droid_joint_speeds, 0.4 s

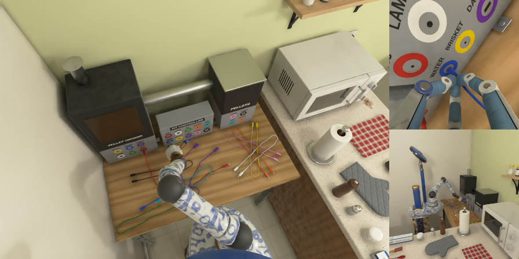R joints -47 52 -35 115 -3 -26 -142, 639 127 66, 76 1 -64, -64 0 -76, 1, tips 0 -4 146, 8 8 148, -7 7 148. Torso joints 587. Base. Camera 9 180 1335, 47 -15 -87, -32 -95 -1

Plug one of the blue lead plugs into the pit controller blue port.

[-0.07, -0.07, -0.04, 0.12, 0.02, -0.03, -0.01, 0.83, 0.000, -0.039, 0.003, 0.033, 0.019, 0.005, -0.036, 0.021, 0.005, 0.000, 0.001, 0.000, -0.001]
